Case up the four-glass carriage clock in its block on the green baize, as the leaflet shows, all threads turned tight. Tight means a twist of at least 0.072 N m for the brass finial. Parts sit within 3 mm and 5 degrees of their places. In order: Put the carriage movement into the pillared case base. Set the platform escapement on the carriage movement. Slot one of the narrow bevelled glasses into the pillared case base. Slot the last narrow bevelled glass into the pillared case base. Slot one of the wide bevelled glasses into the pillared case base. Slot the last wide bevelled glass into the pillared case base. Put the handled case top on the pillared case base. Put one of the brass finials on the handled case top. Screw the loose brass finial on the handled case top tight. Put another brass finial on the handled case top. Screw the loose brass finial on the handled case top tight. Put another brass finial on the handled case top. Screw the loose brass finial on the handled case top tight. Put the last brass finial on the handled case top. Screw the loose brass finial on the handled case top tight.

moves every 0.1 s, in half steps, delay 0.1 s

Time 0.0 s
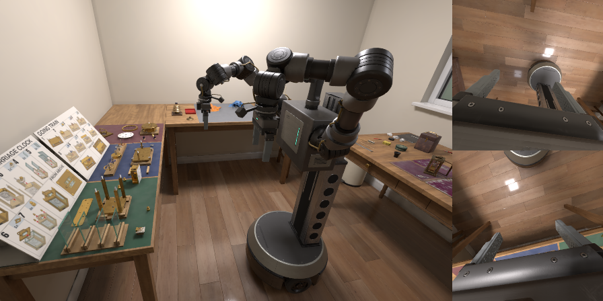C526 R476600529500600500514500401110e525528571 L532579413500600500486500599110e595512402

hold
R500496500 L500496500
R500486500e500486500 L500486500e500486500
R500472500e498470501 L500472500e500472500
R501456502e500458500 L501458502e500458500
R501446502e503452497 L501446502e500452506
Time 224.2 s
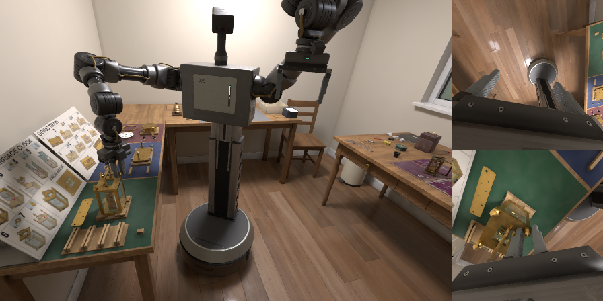C526 R397625437501600501538499592019e364528481 L555534413500600500405500531110e593468464

R500500503497372500500
R500500503497372500500
R500500500497370500500e503494500
R500500500498370501500
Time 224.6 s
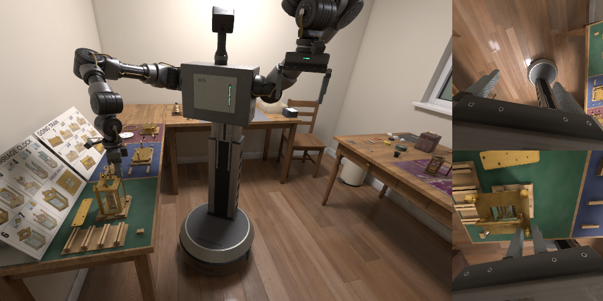C526 R397625437501600500452500588019e365524480 L555534413500600500405500531110e593468464

R500500500498368501500e500502500
R500498500497370500500
R500500500499370498500
R500498500500370500500e500498500
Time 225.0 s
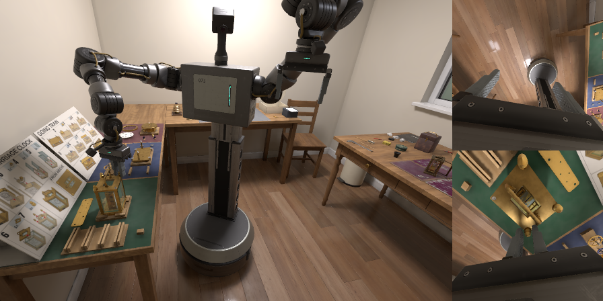C526 R397625437501600500400501507019e366523480 L555534413500600500405500531110e593468464

R500498500498368501500
R500500500497370500500e497502503
R500500500497370500500e497502503
R500500500499370498500
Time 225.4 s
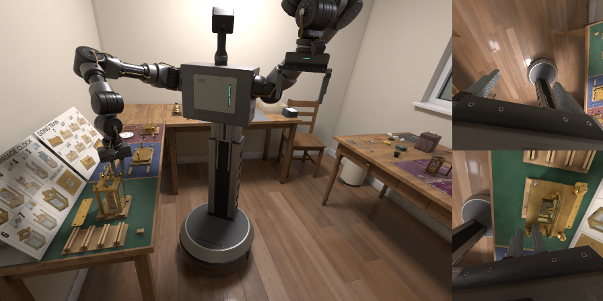C526 R397625437501600500424501435019e366523480 L555534413500600500405500531110e593468464

R500500500500370500500e497504500
R500500500498378501481
R500500500499420498500
R500500500500466500500
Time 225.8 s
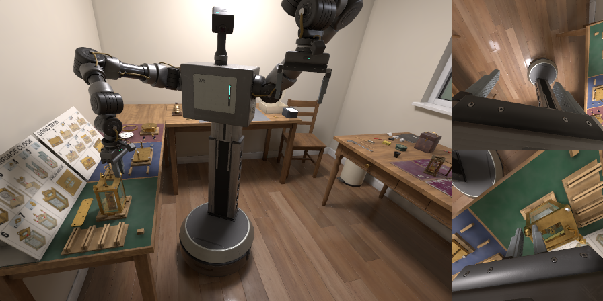C526 R397625437501600500509500400017e366523480 L555534413500600500405500531110e593468464

R500500500500492500500
hold
hold
R500500500500550500500
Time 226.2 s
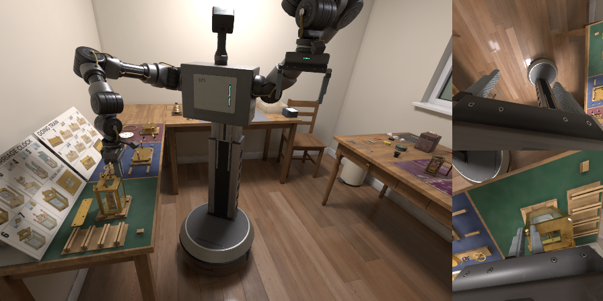C526 R397625437501600501517500401013e366523480 L555534413500600500405500531110e593468464

R500500500500600500500
R500500500502628499500
R500500500502628499500
R500500500503630500500e494516502
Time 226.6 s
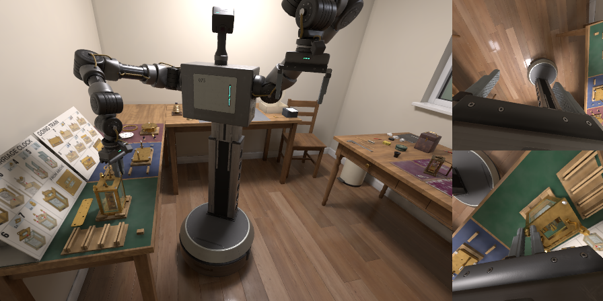C526 R397625437501600500454501411013e364528481 L555534413500600500405500531110e593468464

R500500500503630500500
R500500500503630500500
R500498500502630499500
R500498500502628499500
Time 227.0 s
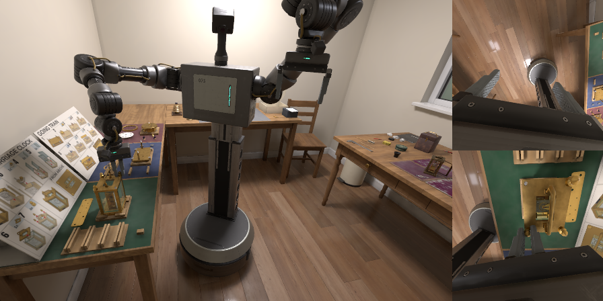C526 R397625437501600500405501470013e363530481 L555534413500600500405500531110e593468464

R500498500503630500500e494514502
R500500500503630500500e502494499
R500498500501628502500
R500498500501628502500e500500500
